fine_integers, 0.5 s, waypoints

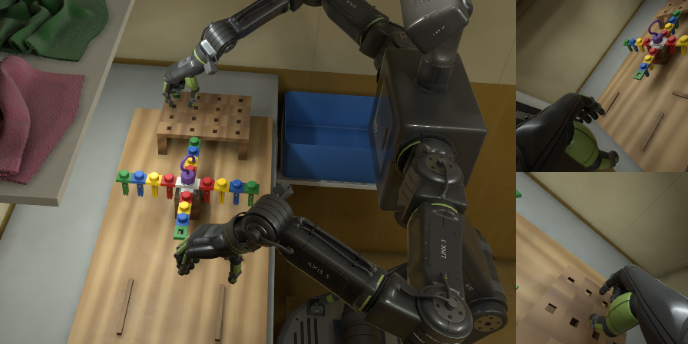R 573 -283 126, 0 0 -100, 100 1 0, 22, tips 15 21 125, 15 73 126, 7 44 74, -10 40 65, -21 40 58. L 437 354 231, 0 2 -100, -90 44 1, 66, tips 15 -6 124, 21 -87 125, 4 -87 125, -13 -87 121, -27 -87 110. Base. Camera 388 1103 1161, -2 -74 -67, -100 -3 6
57333,-28327,12614,-22071,-22310,-32,2248,1474,2067,12451,1532,7255,12554,662,4376,7412,-997,4045,6530,-2132,3952,5765,43684,35403,23092,-16626,26536,207,6584,1461,-648,12402,2140,-8725,12518,378,-8739,12494,-1289,-8672,12146,-2694,-8704,10980,0,0,0

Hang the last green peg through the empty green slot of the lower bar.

59830,-36168,10988,-22127,-22345,9,2180,1482,2029,12450,1533,7225,12550,660,4386,7436,-999,4053,6616,-2165,3962,5904,43696,35373,23090,-16629,26534,206,6599,1515,-603,12462,2142,-8707,12519,382,-8731,12497,-1286,-8689,12146,-2716,-8971,10884,2,-1,1
